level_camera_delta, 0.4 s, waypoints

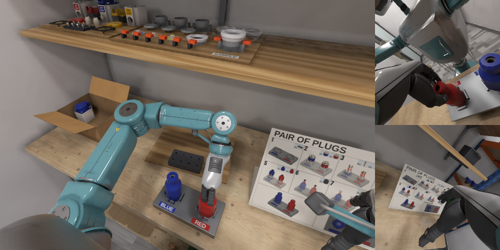R 266 326 121, 1 99 14, 80 -10 60, 96, tips 15 -12 123, 21 106 124, 4 106 125. L 64 517 291, 1 100 0, 24 0 97, 34, tips 15 -22 124, 21 -71 125, 4 -70 125. Base. Camera 668, 0 65 76, 100 0 0

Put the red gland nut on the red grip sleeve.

R500500500 L500501500500515501506t500503500i500497500m500496500 B500500500
